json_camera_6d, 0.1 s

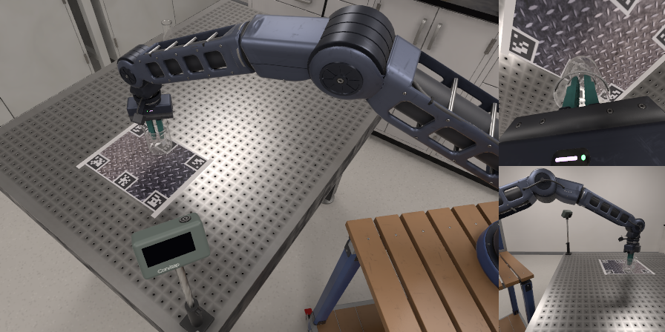R -262 -92 991, -2 64 77, -99 11 -12, 10. Camera 762, 2 -64 -77
{"arm": {"position": [-0.262, -0.092, 0.991], "rotation": [0.159, 0.761, -0.629, -0.987, 0.110, -0.116], "gripper": 0.010}}

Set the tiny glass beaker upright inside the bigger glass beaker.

{"arm": {"position": [-0.262, -0.091, 0.992], "rotation": [0.158, 0.761, -0.629, -0.987, 0.109, -0.115], "gripper": 0.005}}
